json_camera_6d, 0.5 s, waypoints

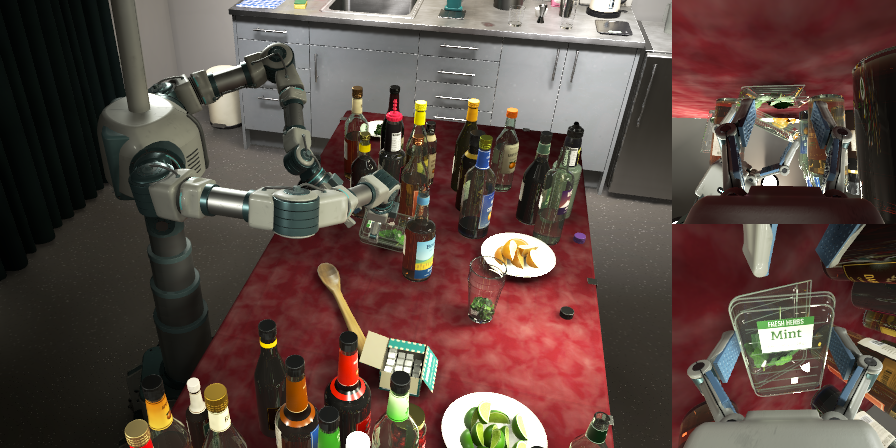R 115 0 1758, 1 41 91, 28 -87 40, 92. L 48 -24 1794, 68 69 25, 27 -55 79, 61. Camera 1963, 0 -82 -57
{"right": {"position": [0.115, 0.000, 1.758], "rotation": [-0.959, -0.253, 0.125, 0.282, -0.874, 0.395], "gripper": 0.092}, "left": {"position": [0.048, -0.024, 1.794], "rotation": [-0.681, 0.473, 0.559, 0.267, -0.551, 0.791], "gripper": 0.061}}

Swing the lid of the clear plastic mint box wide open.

{"right": {"position": [0.117, 0.006, 1.747], "rotation": [-0.966, -0.156, 0.207, 0.178, -0.980, 0.088], "gripper": 0.082}, "left": {"position": [0.069, -0.018, 1.795], "rotation": [-0.682, 0.470, 0.561, 0.267, -0.554, 0.789], "gripper": 0.010}}
